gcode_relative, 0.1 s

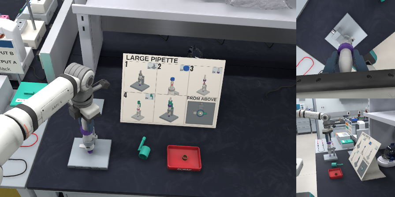R 530 -130 192, 0 1 -100, -55 -84 -1, 36. Camera -37 -391 977, 68 7 -73, 16 -98 6

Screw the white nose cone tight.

G4 P0
